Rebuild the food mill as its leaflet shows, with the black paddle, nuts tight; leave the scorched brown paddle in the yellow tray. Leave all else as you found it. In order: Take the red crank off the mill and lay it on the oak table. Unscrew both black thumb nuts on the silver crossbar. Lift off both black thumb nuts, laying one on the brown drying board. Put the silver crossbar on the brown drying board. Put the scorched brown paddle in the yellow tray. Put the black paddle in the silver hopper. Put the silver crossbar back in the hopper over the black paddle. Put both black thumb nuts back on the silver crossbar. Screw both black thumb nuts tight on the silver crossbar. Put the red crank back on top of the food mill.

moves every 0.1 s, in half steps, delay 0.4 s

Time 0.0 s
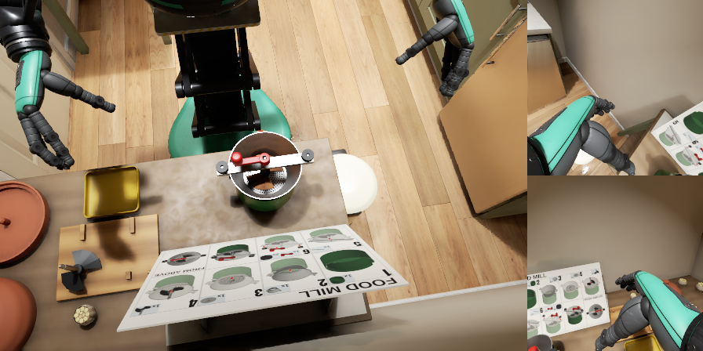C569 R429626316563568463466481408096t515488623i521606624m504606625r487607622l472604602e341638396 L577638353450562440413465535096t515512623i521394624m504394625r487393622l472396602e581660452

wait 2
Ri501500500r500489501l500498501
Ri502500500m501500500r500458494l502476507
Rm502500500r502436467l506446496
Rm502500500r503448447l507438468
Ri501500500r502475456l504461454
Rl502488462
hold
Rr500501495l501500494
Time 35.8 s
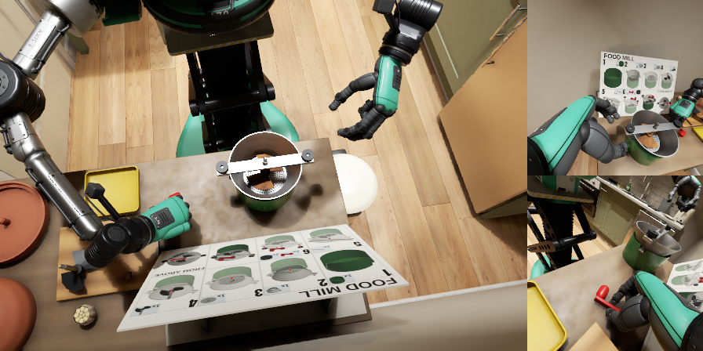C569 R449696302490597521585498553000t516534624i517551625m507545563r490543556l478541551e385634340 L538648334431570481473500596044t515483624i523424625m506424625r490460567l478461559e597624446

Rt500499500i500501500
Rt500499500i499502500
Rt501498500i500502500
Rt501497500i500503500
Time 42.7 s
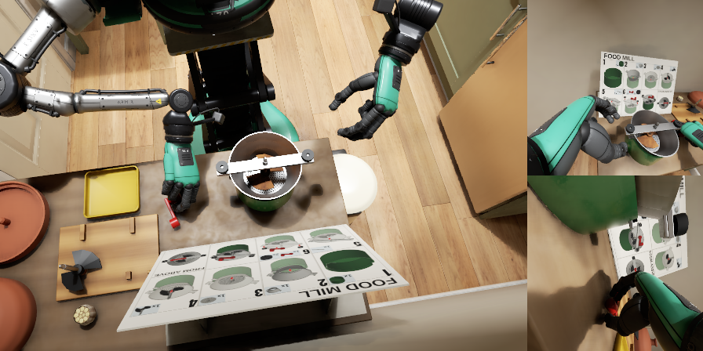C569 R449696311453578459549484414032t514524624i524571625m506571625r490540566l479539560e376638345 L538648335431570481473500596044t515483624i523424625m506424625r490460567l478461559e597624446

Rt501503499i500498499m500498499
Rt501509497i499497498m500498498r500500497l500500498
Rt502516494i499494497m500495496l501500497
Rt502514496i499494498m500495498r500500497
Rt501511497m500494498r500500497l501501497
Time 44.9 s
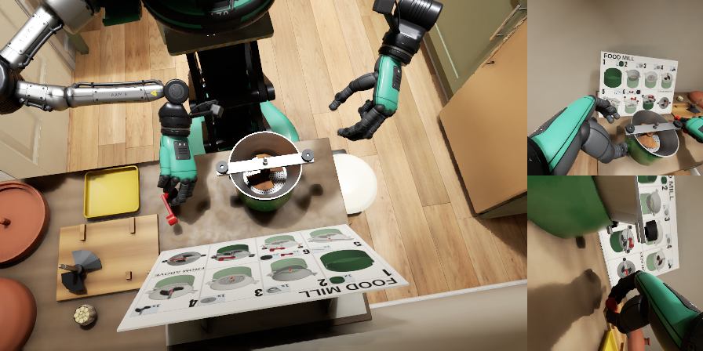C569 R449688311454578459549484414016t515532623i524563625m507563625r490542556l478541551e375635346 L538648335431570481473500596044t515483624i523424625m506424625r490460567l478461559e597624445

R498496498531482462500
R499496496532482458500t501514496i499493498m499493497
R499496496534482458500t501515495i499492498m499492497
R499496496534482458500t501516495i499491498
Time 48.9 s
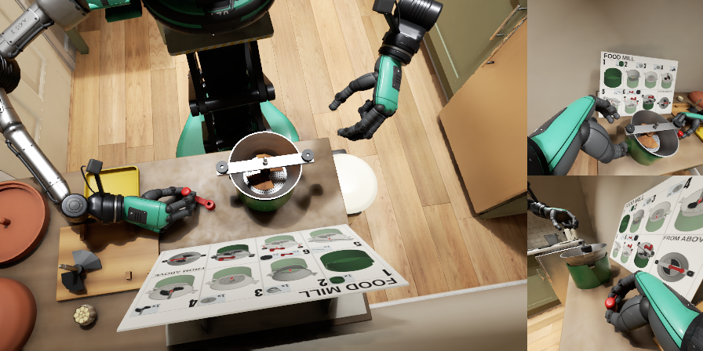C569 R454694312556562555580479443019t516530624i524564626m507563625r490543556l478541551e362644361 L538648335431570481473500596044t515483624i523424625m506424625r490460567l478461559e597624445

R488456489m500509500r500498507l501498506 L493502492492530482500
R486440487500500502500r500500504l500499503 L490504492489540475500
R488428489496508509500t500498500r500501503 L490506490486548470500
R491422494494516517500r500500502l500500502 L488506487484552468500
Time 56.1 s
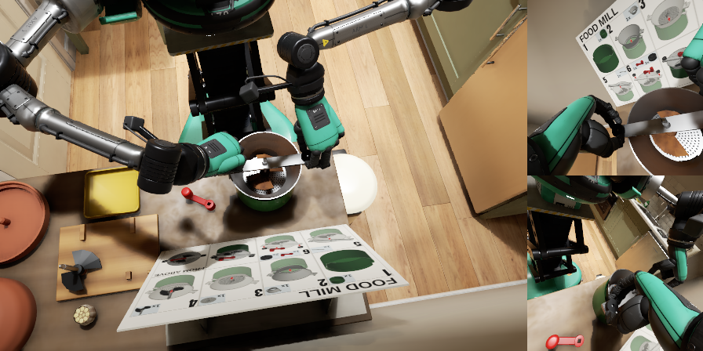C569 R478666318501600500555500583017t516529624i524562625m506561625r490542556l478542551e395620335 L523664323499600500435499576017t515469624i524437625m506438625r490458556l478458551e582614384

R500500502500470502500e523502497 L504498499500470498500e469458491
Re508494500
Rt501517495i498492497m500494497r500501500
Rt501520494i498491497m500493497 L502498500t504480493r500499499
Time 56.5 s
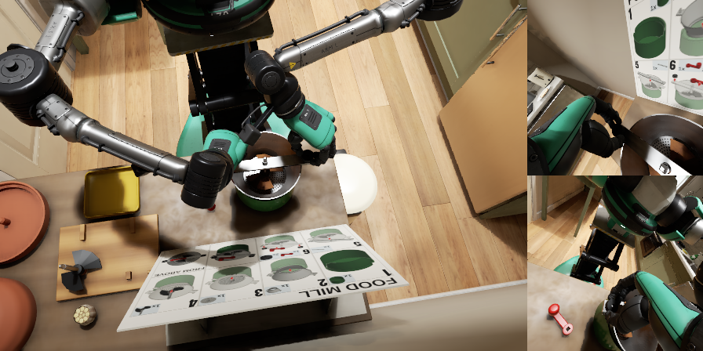C569 R478666318501600501501499600017t516529624i524562625m506561625r490542556l478542551e409619332 L523664323500600500404500529017t515470624i524437625m506438625r490458556l478458551e571608375

Rt501516496i498493498m500494498 L502498500502500498500t503485496i499507498m499506498r500499500
Rt500505499i500497499m500498499 Lt501495499i500502500m500502500r499500500
R500498500498502502500t500499500i501500500m500501500r500499500 Lt500501500i500499500m500499500r500501500e496490501
R500498498t500499500i501501500 Lt500501500i500499500m501498500e493478505
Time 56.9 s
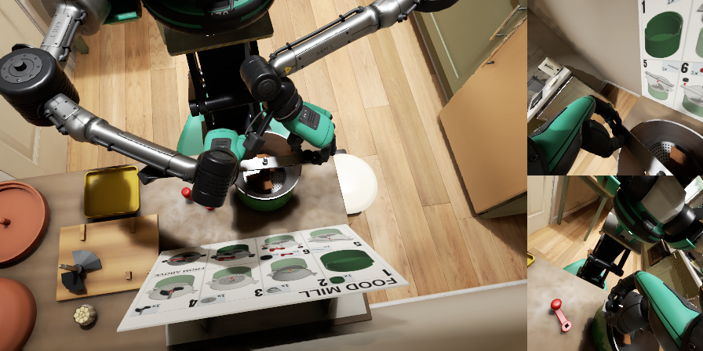C569 R478666318501600501499499600017t516529624i524562625m506561625r490543556l478542551e410619332 L523664323499600499404500527017t515470624i524437625m506438625r490457556l478458551e568603375

R500500498500504500500t500498500i500502500m500502500 L502500502500504500500t500501500i500498500m500498500
R500500498500518500500t500498500i500502500m500502500 L502500502500520500500t500502500i500497500m500497500e501470516
R500500498500538500500t500495500i500507500m500507500r500500501l500499501 L502500502502540500500t499505500i500495500m500494500r500500502l500501501
R498498500500564500500t500496500m500507500r500498503e445498510 L500498502502564498500t499505500l500500503e535484538
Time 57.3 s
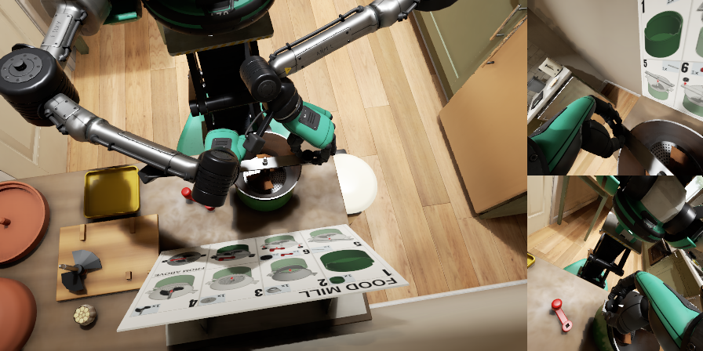C569 R478666318500600500500500600021t516527625i524563626m506563625r490542556l478542551e410619332 L523664323500600500404500527021t515472624i524436625m506437625r490458556l478458551e567600375

R500500502500586498500t500498500i499505500r500499506l501498505 L498500502502586500500t500503500r500501506l500501504
R500498502500602498500i499501500m500502500l501499503e408494527 L498498502500602500500r500501504
R500498502500610498500r500500503l501499506 L500498502500608502500m500499500l501502505
R500498502498612498500r500500502l500499504 L502498502500612502500r500500502l501502503
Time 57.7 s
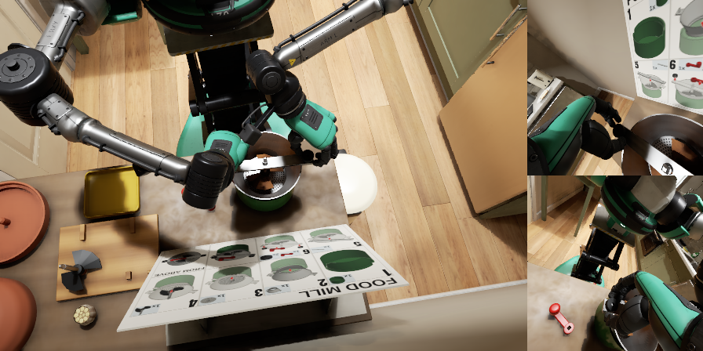C569 R478666318499600500526500597030t516523625i524569626m506569626r490541557l478541551e404619333 L523664323500600501415500552030t515476625i524431625m507431625r490458558l478459552e571596380

R500498502498610498500r500500502l500499504e418480546 L502498502500610502500l501501503
R500498502501604496500r500500502l500500502 L500498500500604502500r500500502
R502496502501596496500r500500502 L500498498500594502500r500500502l500500502
R502500502500588498500r500500502e471466529 L502500498500588502500r500500502l500500501e513522523
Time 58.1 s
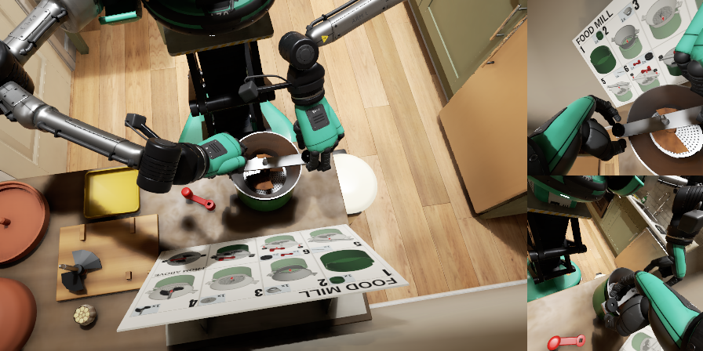C569 R478666318499600499585501552032t516523625i523570626m506571626r490540562l479539557e385618339 L523664323500600501474499597032t515477624i524430625m507430625r490459562l479461558e586602395

R502498500498582500500 L502500498500584502500r500500502
R500498500498580500500 L502500500500580502500
R500500500500582498500 L502500500502580502500r500501501
R502500500500586498500e526466493 L500500498502584502500
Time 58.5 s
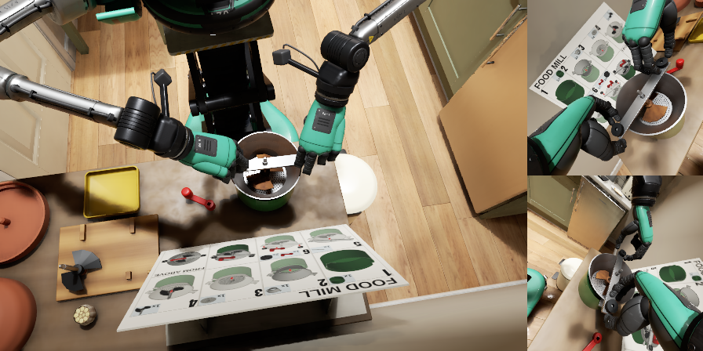C569 R478666318499600501597501477032t516523625i523570626m506571626r490540565l478539559e375612347 L523664323501600500549499587032t515477624i524430625m507430625r490459565l479461560e592609405

R502500500500590500500 L500500498502590500500
R500498498500600502500 L502500500502600500500e472516439
R500498498500608502500e589458468 L502500500502608500500
R500500498500612502500 L500500500502612500500e448506419
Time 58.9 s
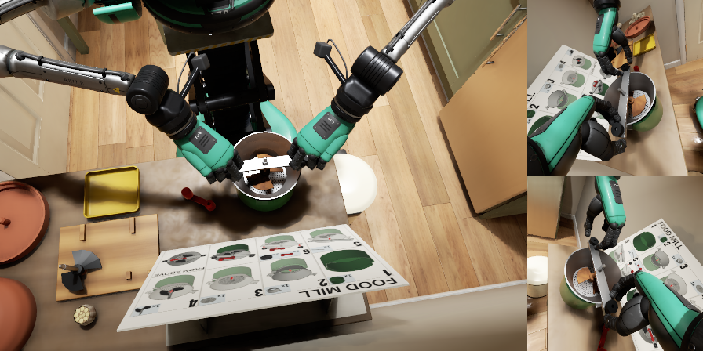C569 R479666318500600501573501432032t516523625i523570626m506571626r490540566l478539559e377605348 L523664323501600500586500551032t515477624i524430625m507430625r490460566l479461560e592613402

R500498498498612502500 L500498500502612500500
R500500502500608502500e606482476 L500500500502608500500e433504422
R500500502500600500500 L500500500502598498500
R500500502500578502500 L500498500500578498500
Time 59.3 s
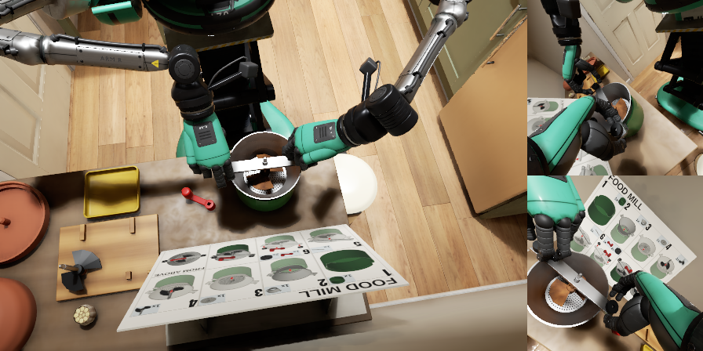C569 R479666318501600501497501400032t516523625i523570626m506571626r490540566l478539559e393597342 L524664323500600499595500469032t515477624i524430625m507429625r490460566l479461560e585616387

R499500504502554502500e548502494 L500500500500554498500e462496469
R500498502502530502500 L500500500500530498500
R500498502
hold
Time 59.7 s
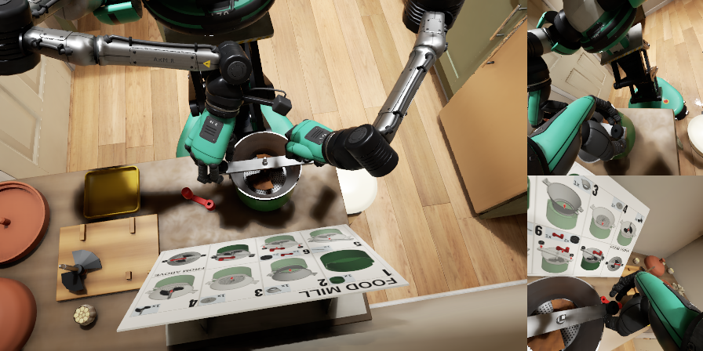C569 R479666318501600500441500419032t516523625i523570626m506571626r490540566l478539559e411595338 L523664323499600500562500421032t515477624i524430625m507429625r490460566l479461560e573617374

hold
R500500500t499503500i500497500m500497500 Lt500497500i500503500m500503500
Rt499509500i500494500m500491500 L500498500500498498500t500491500i500505500m500508500
R500500500500498500500t500508500m500495500 Lt500490500i500505500m500510500
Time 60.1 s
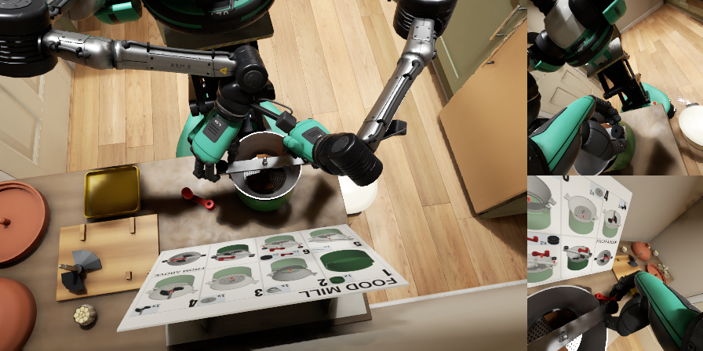C569 R479666318500600500431500427032t516523625i523570626m506571626r490540566l478539559e414595338 L524664323499600500551500414032t515477624i524430625m507429625r490460566l479461560e570616372

Rt500505500i500494500m500494500 Lt500495500i500505500m500505500
Rt500502499i500499499m500499499 L500500502500498500500t500501500i500505500m500500499
R498500500500496500500t501509498i500497499m500495498r500500499l501500499 L500500500500494500500t500494498i499502499m500504498
R500500500500480500500t501516495i499494498m500492497r500500497l501500497 L500500500500480500500t501486496i499504498m499507497r500499498l500500498
R500500500500462500500t502521493i499491497m500490496 L500500500500462500500t502478493i499506497m499511496r500500497
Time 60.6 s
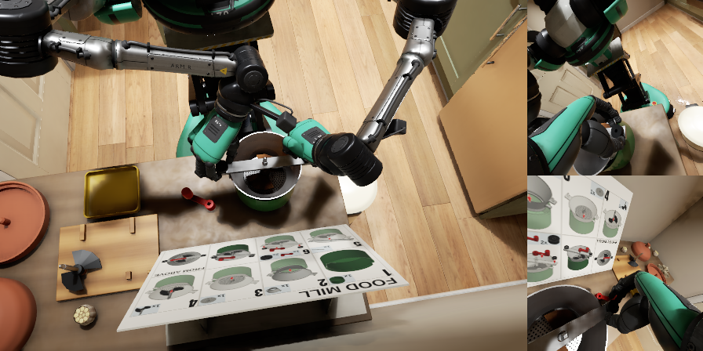C569 R479666318500600500432500427021t515528625i524564626m506565626r490540566l478539559e414595338 L524664323500600500551500414021t515472625i524436625m507435626r490460566l479461560e570616372

R500500502500436500500r500500497 L500500502498436500500t502484496i499505499m499509498l501500497e541496536
R500498502500414500500t501519494i499491497m500490496r500500497l500500498e423500514 L500500502498414500500m500509497r500500497
R500498502500398500500l500500498 L500500502500398500500i499505499r500500497l501499497
R500498502500390500500t499518494r500500497l500501498e392520528 L500500500498390500500t501483495i499507498m500510496
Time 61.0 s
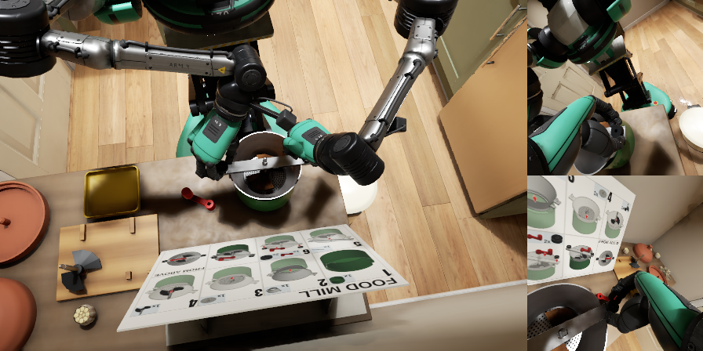C569 R479666318500600500439500421018t516530624i524563625m506563625r490540564l479539558e411595338 L524664323500600500560500420019t514471624i523438625m506435625r490460565l479461559e572617374

R500500502500388500500r500500497l501501498 L500500500498388500500t502481494m500511496r500500497l500500498
R502498502500390500500 L500500500498390502500t502480493i499508497m499512495l500500498e548482582
R502498500500398500500r500501498l500501498 L500500498498398502500r500500497l500500498
R500500500500406498500 L500500498498406502500l500499498
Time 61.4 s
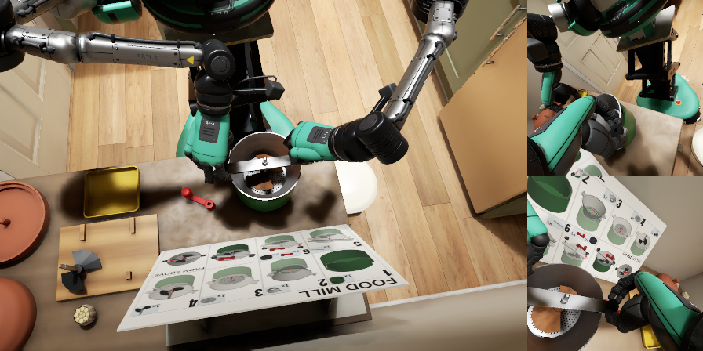C569 R479666318499600500508501400017t517531624i524562625m506563625r490540560l479540555e393597342 L523664323501600501598499481018t515470624i524438625m506435626r491460561l479460555e584616387

R500500500500412498500 L500500500498412500500
R500500500500416500500r499501499l500501498e480524506 L500500500498416500500t501481494i498506498r499499499l500499499
R500500498500418500500 L500498500498418500500
R500500498500418500500 L502498500498418500500e491468502
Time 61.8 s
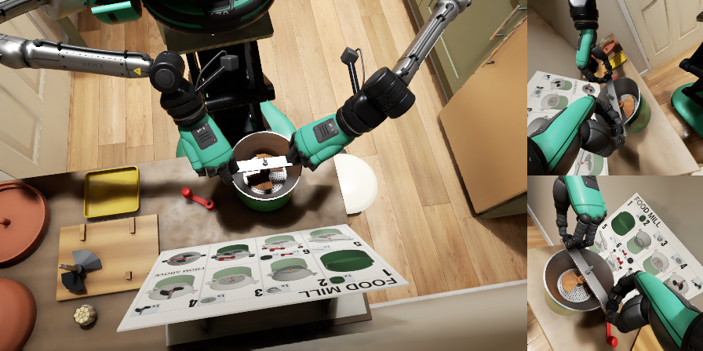C569 R479666318499600500568501427017t516531624i524562625m506563625r490541558l479541553e377605348 L523664323500600501589499545016t515469624i524439624m506436625r491460558l479460553e592612401

R498500500500414500500t499518494r500501499 L502500500500414500500i499507498r500499499l500499499
R498500500500410500500 L500500498500410500500
R498502500500402502500e551524462 L500498498498400500500e462458451
R498502500500392502500 L500498498498392500500r500498499
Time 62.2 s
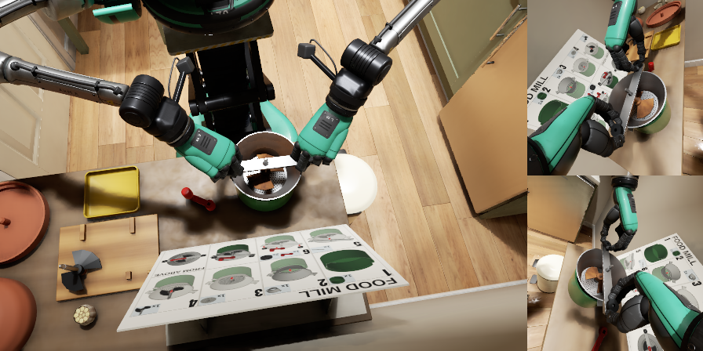C569 R479666318499600500598501478017t516531624i524562625m506563625r490542557l478542551e375611347 L523664323500600501548499588017t515469624i524439625m505436625r490459557l478459552e592607405

R498502500500386502500e587514455 L502498500498388500500e429454423
R500502498502386502500 L502500500500388498500
R500502500500392502500 L502498500500392498500e420474425
R500502500500402502500 L502498500500402498500
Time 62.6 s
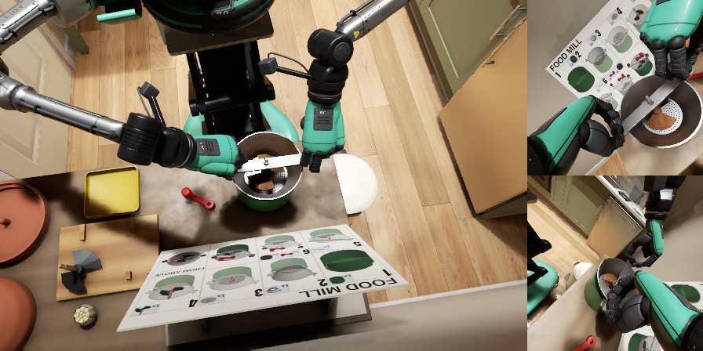C569 R478666318500600499590501544017t516531624i524562625m506563625r490542556l478542551e385617340 L523664323499600500482500598016t516469624i524438625m505436625r490458556l478458551e585599396

R500500500499424504500e570492487 L502498500498424498500
R500500500497446503500 L502500500500446500500t499481494
R500500502498470502500 L502498502500470500500
Rt499512497i498494499m500492497r500501499 L500498502
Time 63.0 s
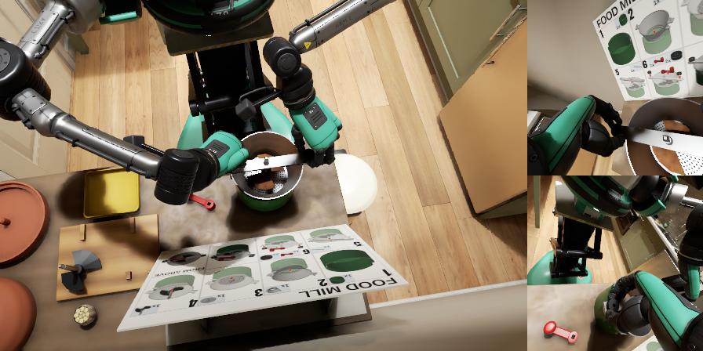C569 R479666318501600500532500595017t515531624i524562625m506564625r490542556l478542551e404619333 L523664323499600500418500557016t516469624i524439625m505436625r490457556l478458551e570594381

hold
Rt500514496i498493498m500491497r500501500
Rt500517494m500490496
Rt500514496i499494498m500493497 Lt500485495i499505498m500508497
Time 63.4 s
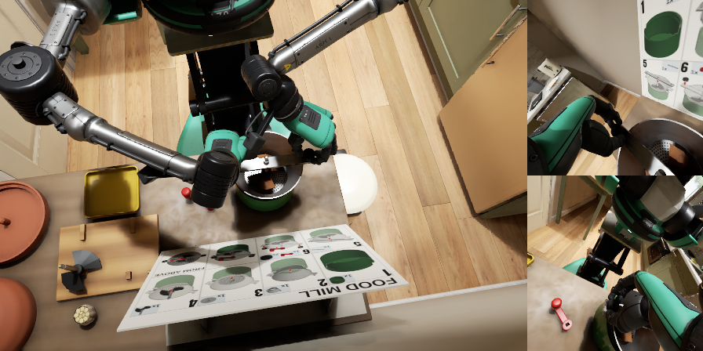C569 R479666318501600500499500600017t515531624i524562625m506564625r490542556l478542551e410618332 L523664323500600500403500526016t515469625i524439625m505436625r490457556l478458551e565594377

R498502500t500505499i500498500m500498499 Lt500495499i499502500m500503499
Rt500499500i500501500m500501500 Lt500501500i500499500m500499500
R498502500500502502500t500498500i500502500m500501500 L500500500500502500500t500501500i500499500m500499500
R498502500500504502500t500498500i500502500m500502500 L500500500500504500500t500502500i500498500m500498500
R500500500500520500500t500498500i500503500m500502500 L500500502500520500500t500502500i500498500m500498500e510492512
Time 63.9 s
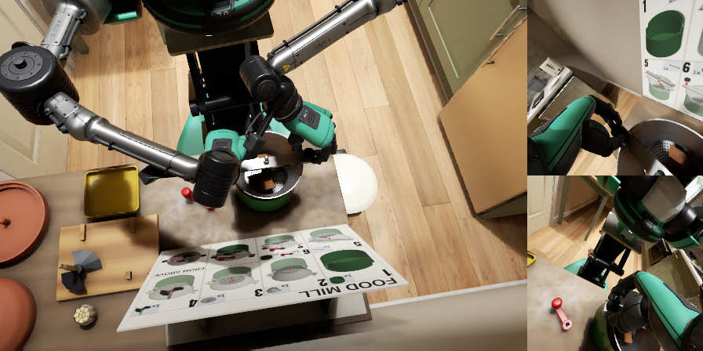C569 R479666318500600500499500600017t515530624i524562625m506563625r490543556l478542550e410618332 L523664323500600500404500526017t515470624i524439625m505436625r490457556l478458551e565594377

R500500500500538498500t500495500i500506500m500506500r500499501l500499501 L500498502500538500500t500506500i500494500m500494500r500501501l500501501
R498498502500564498500r500499502l501497503 L498498502502564500500i500493500r500501502l500500503
R498498502500586500500i500504500m500503500r500498503l500499504e422498518 L498500502502586500500i500495500m501497499r500502506l500501503e560504552
R500498502500602498500r500498507l501498504 L500500502500602502500t500501500r500501504l501502506
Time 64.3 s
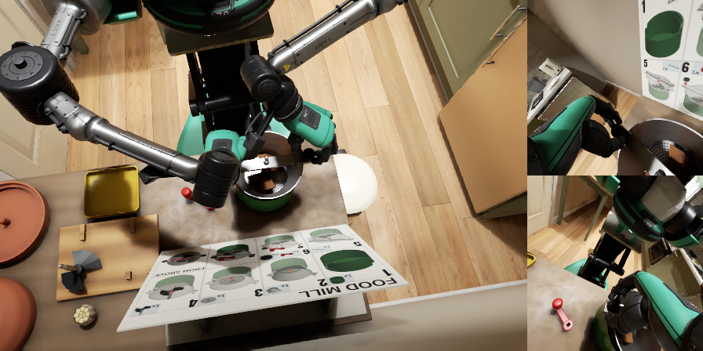C569 R478666318500600500501500600022t514527624i524564625m506566625r490543556l478542550e409618332 L523664323500600500404500529021t515472625i524437625m505434626r490457556l478458551e566594378

R500498502498610498500t501500500r500500505l500499505e404488537 L500500502500610502500m501501500r500503504l501502504
R500496502498612498500m501500500r500500504 L500498500500612502500r500501505l500500503
R500496502500610498500r500500502l500500504 L500498500500610500500l500500502e560542572
R502498500501604496500r500500502l501500502e438474542 L502500500500604502500
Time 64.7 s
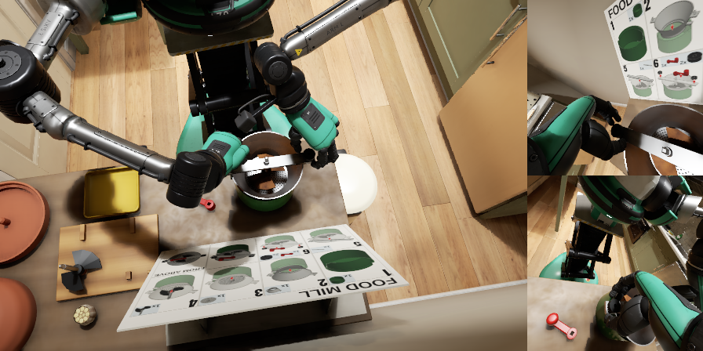C569 R478666318499600500550501587032t514523624i524570625m506571625r490542559l478540554e395618335 L523664323500600501430500572032t515477625i524430625m506429625r490459559l478459554e577595388

R502498500499596496500r500500502 L500500500500596502500r500500502l501501502
R502496500498588498500r500500502 L502498500500586502500r500500501
R500496502498582498500r500499501 L502500500502582502500
R500498500498580500500e499460514 L500500498502582502500
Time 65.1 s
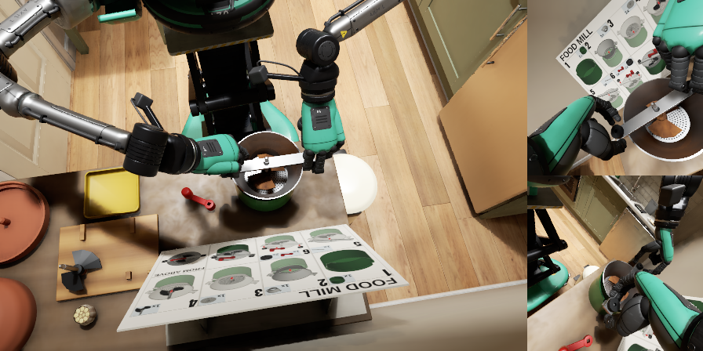C569 R478666318498600500597501525032t515523624i524570625m507571625r490541564l478539559e379614344 L523664323501600501503499600032t515477625i524430625m506430626r490460565l478460558e589603402

R502498500500582500500 L500500498502582502500
R502498498500586500500 L500500500502584502500
R500498498500590500500 L502500500502590502500e483522453
R500498498500600500500e564456477 L500500500502600502500
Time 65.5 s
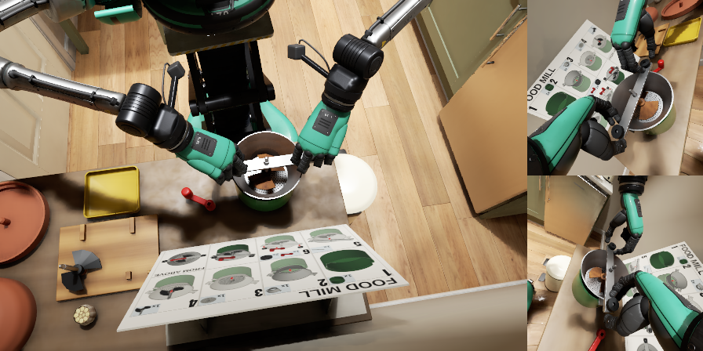C569 R478666318500600500593501463032t515523624i524570625m507571625r490541566l479539559e375607349 L523664323501600501561499579032t515477625i524430625m506430626r490460566l479461559e592609405

R500500500500608500500 L500500500502608500500
R500498498498612502500 L500500500502612500500
R500502500500614502500e613470471 L500502500502612500500e438510417
R500498500500608502500 L500500498502606500500
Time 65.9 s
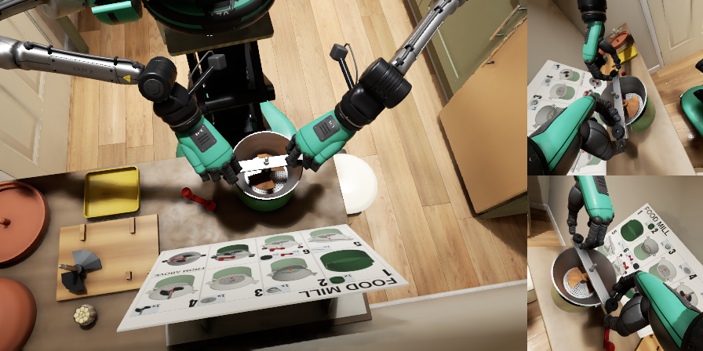C569 R478666318500600501554501416032t515523624i524570625m507571625r490540566l479539559e383600346 L523664323501600500596499528032t515477625i524430625m506430626r490460566l479461559e589614396

R500498500500598502500 L500498500502598498500e434498435
R500498502500578502500 L498498500502578498500
R500500502502556502500 L498498500500556498500
R500500502502530502500 L500500500501530496500
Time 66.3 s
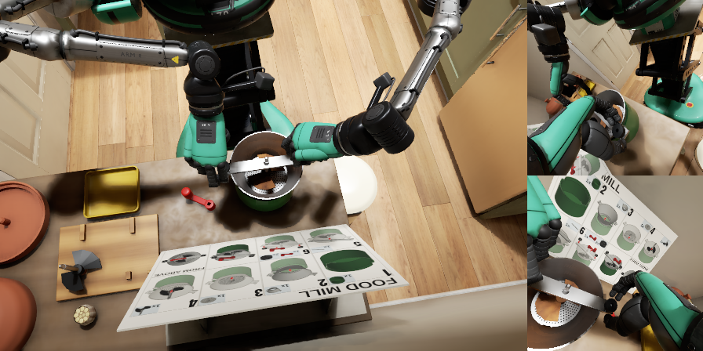C569 R478666318501600501477501403032t515523624i524570625m507571625r490540566l479539559e403593341 L523664323500600500587500451032t515477625i524430625m506430626r490460566l479461559e578616379

hold
hold
hold
Rt500503500i500498500m500497500 Lt500496500i500502501m500503500
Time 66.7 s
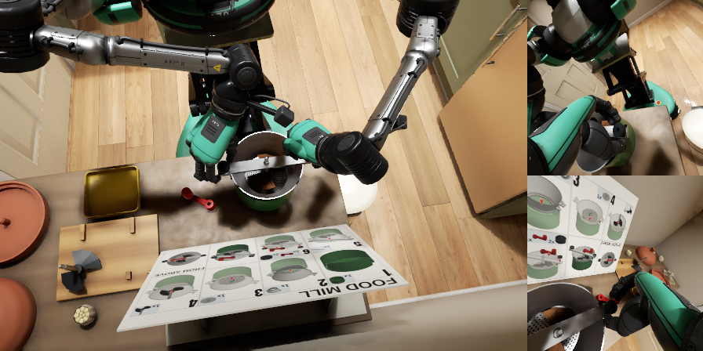C569 R478666318501600500432501426032t515523624i524570625m507571625r490540566l479539559e414594339 L523664323499600500552500415032t515477625i524430625m506430626r490460566l479461559e570616372

R500500502500498500500t500509500i500492500m500491500 L500500502498498500500t500493500i500507501m500505500
Rt500502500i500499500m500499500 Li500510500m500506500
Rt500508498i499497499m499497498r500500499l500500499 Lt500494500i499507500m500506500
R500498500t501514495i499496498m499496497r500500497l500500497 Lt500499500i499502500m500506500
R500500500500496500500t501519494i499493498m499493497 L500498500500496500500t501494498i499504499m500502499
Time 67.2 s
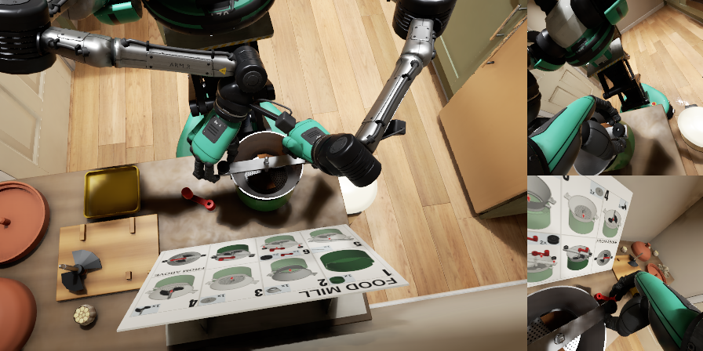C569 R478666318500600500431500427029t515524624i524569625m507569625r490540566l479539559e414594339 L523664323501600500551500414029t515475625i524431626m506431626r490460566l479461559e570616372

R500498500500480500500t501516495r500500497l501500497e489490506 L498500500500480500500t502486496i499507498m500503498r500500498l500500498
R498498500500460500500t501516495i499492498m500496499r500500497l501501497 L498500502500462502500t502483495i499508497m500503497r500500497
R498498500500436500500i499491498m500496499 L499500504500436502500t502483495m500504498l501500497e543496538
R498498500500414500500r500500497l500500498 L499500504498414500500t503482494i499509497m499505498r500500497
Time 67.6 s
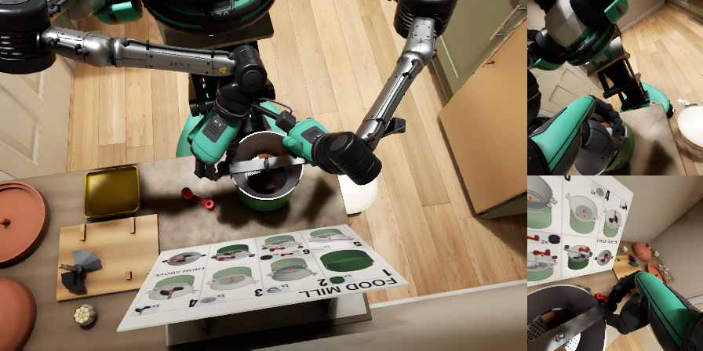C569 R479666318500600500432500427019t516530623i523565624m506563623r490540564l479539558e414594339 L523664323501600500552499415020t514473625i524437626m506438626r490460566l479461559e570616372

R498498502500398500500m500495499r500500497l500500498e406514519 L498498502498398500500t505480494r500500497l501499497
R500498502500390500500t502517495i499490497l500500498 L498498502498390500500t506479494i498509497m499506498r500500497
R502498502500388500500r500501498l500501498e395532531 L498498502498388502500i498510497r500500497l500500498e555488586
R502498502500390500500 L498498502498390502500m500505498r500500497l500500498
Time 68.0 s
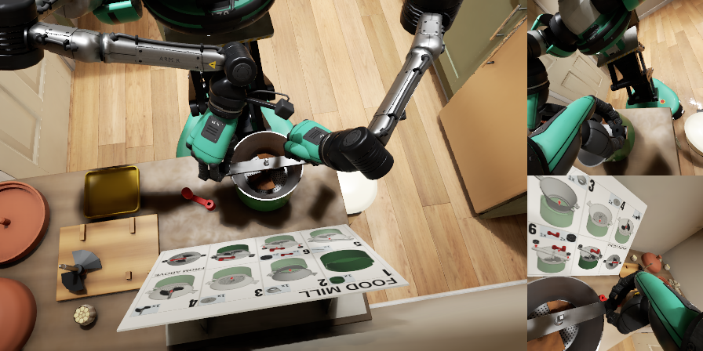C569 R479666318500600501470501405016t515531623i523564625m506561623r490540560l479540554e404594340 L524664323501600500583499444017t512471624i524439625m506438624r490460563l479461557e578616379

R501498504500398498500t504517495m500494498r499501499l500501499 L498498502498396502500
R500498502500406498500e446534523 L496498501498404502500e523476556
R500498500500412498500r499501499l500501499 L496498499498412502500t505480493r499499498l500499498
R500500500500416500500 L496498499498418502500
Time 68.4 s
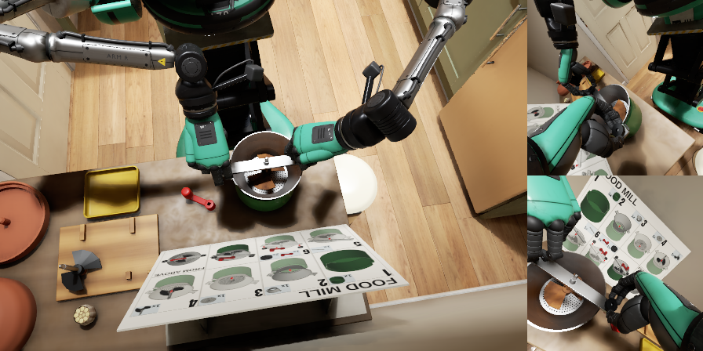C569 R478666318499600501538501407016t514531624i524564625m506561624r491540558l479540552e383600346 L524664323502600500599498510016t514470624i524438626m505439624r491460560l479460554e589614395

R500500502500418500500 L496498499498418500500e499468516
R500500502500418500500t503518494r500502499 L496498499498418500500r500498499l500499499
R498500502500414500500 L496498499498414500500
R498500500500408500500e533530468 L496498499498410500500e472460469
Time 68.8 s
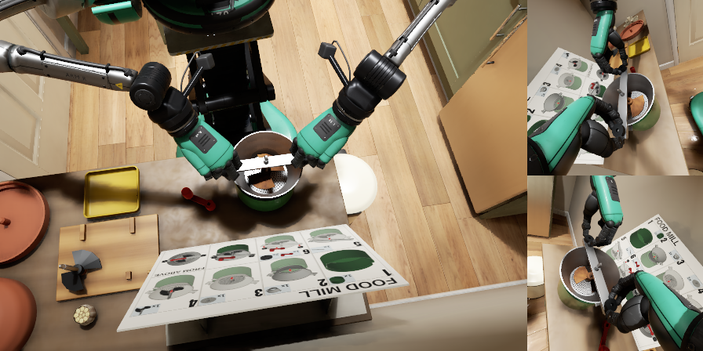C569 R478666318499600501587501451016t515531624i524564624m506560624r490541557l478541551e375607349 L524664323501600501571499570016t513471624i525439626m506440624r490460558l479459552e592609405

R498502500500400500500 L496498499498402498500
R498502500500392500500e571522456 L496498499498392498500e441448432
R498502500500388500500 L496498499498388498500
R498502500500388502500e594508461 L498498500499388496500t507480493i497511496r500499499e417460419
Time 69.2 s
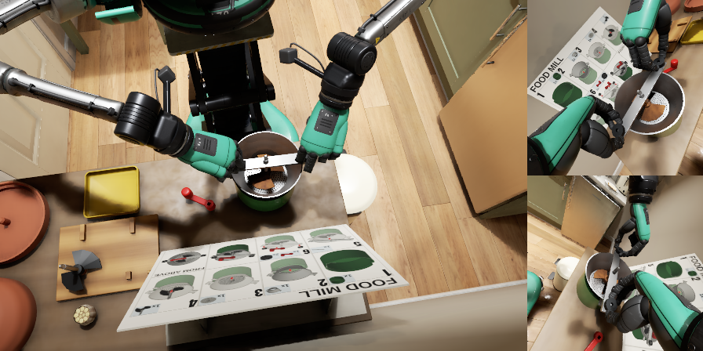C569 R478665318499600500600501509016t516531624i524564625m506560624r490543556l478541551e378613344 L523664323499600501518499598016t513471624i525439626m506439624r490458556l478458551e589602403

R498500502500394502500 L498498500499392496500
R498500500500402502500 L498498500499400496500e426484437
R496500499500422502500 L498498500500422498500
R496500501499446504500e546494494 L498498500500446498500
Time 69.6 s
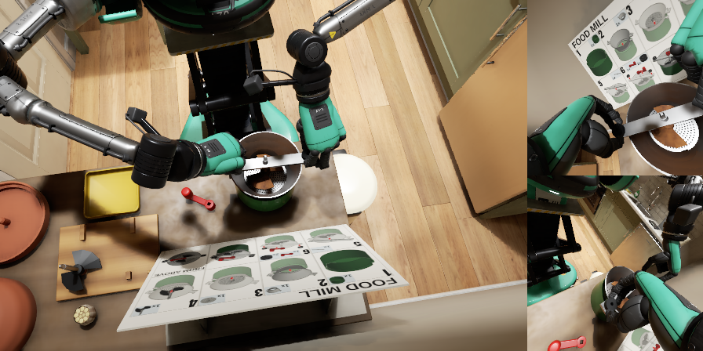C569 R479666318501600500565500576016t516532624i524565625m506560624r490543556l478541551e395617335 L523664323498600500445499584016t513470624i525438626m506439624r490458556l478458551e576593388

R496500501499472504500 L500498500500470498500
R496500501498490502500 Lt503480494i498513496m500504499
hold
hold
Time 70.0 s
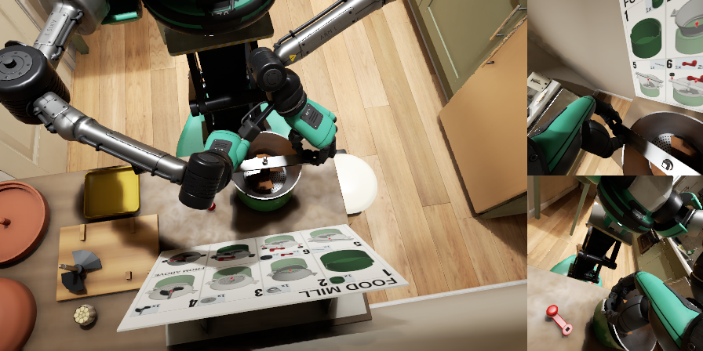C569 R479666318501600501507499600016t516532624i524564625m506561624r490543556l478541551e409618332 L523664323499600500406499535016t516470624i524437626m506439624r490457555l478458551e565592378

Rt502513496i499492498m500495498 Lt502485496i498510497m500503499
Rt501504499i500497499m500498499 Lt501495499i499503499m500501500
Rt500499500i500501500m500501500 Lt500501500i500499500m500499500
R496500499500506502500t500499500 L500498500500504500500i500498500m500498500
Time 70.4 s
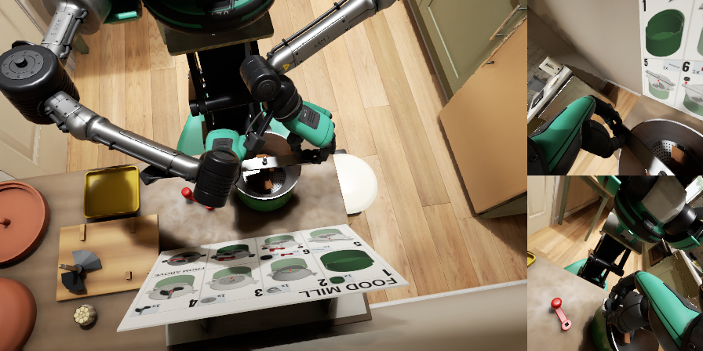C569 R479666318501600500498500600016t515532624i524564625m506561624r490543556l478541551e410617332 L523664323499600500404499526016t516470624i524437626m506439625r490457555l478458551e564592377

R496500499500522502500t500499500i500502500m500502500 L500498500500520500500t500501500i500498500m500498500
R498502500498540500500t501498500i500503500m500503500 L500498500500540500500t500502500i500498500m500497500
R498500500498566500500t501495500i500505500m500506500r500499501l500499501e441498510 L500500502500564500500t500505500i500494500m500494500r500501502l500501501e541498536
R500500500498588500500t501494500m500507501r500500503 L498500502502586500500t500506499m500494500
R500498502500604498500t500496500i500501500r500499505l500499504e406492529 L500498502502602500500t500503499m500495500r500501505l501502505e573514567
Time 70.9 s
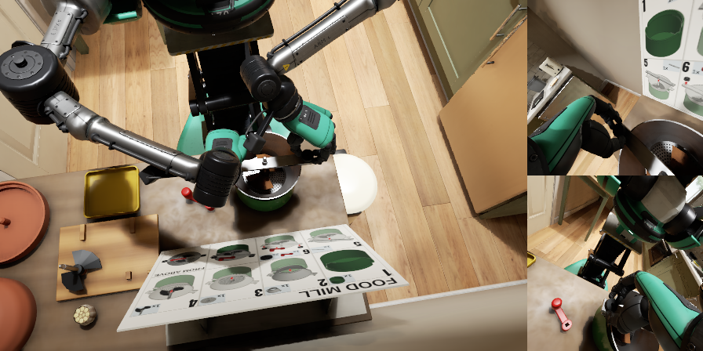C569 R479666318500600500501500600020t515529624i524566625m506562624r490543556l478541551e409617332 L523664323499600500404499529020t516472625i524435626m506438625r490457555l478458551e565592378

R500496502498612498500i500500501r500497505l501499504 L500498502500610500500t500501500r500501504l500501504
R500496502498614498500m501501500r500498506l501499506 L500498502500612502500r500501507l501502504
R500496502499612496500r500500503e416478547 L500500502500610502500l500501505e566548574
R500496502501606496500r500501503l500499504 L502500500500604502500i500500499r500501504
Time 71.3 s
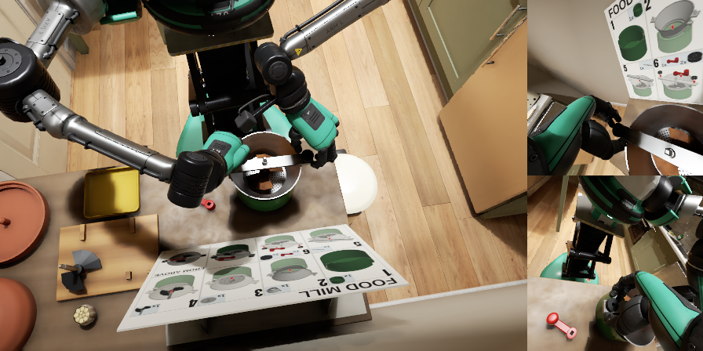C569 R478666318499600500549501587030t515524624i524570625m506569625r490543558l478541552e395617335 L523664323500600501430499572031t516477624i524430626m506432625r490458557l478459552e576593388

R500496502501598496500r500500502l500500502 L502500500500596502500
R502498500499590496500e466464534 L502500498502588502500m501499501r500500501
R502498500498584498500 L500498498500582502500
R502496500498580498500 L500500498500580502500
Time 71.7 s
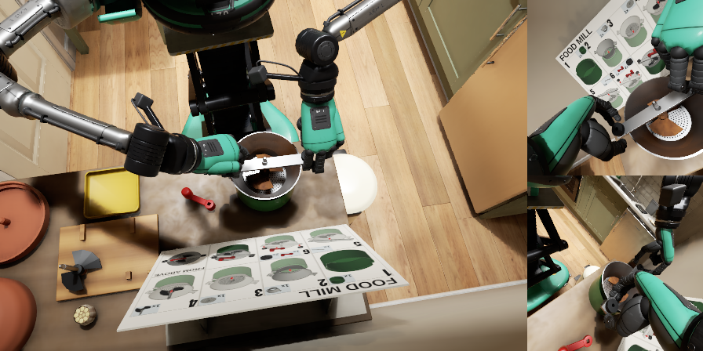C569 R478666318498600500597502526032t515523624i524570626m506570625r490541564l479539558e379613344 L523664323501600501503499600032t516477624i524429626m506430625r490460564l479461558e589602402

R502498502498582498500 L500500500502582502500e500526482
R502498500498586500500 L502500500502586502500
R502498500500590500500e544462485 L500498500502590502500
R502498498500598500500 L500500500502598500500
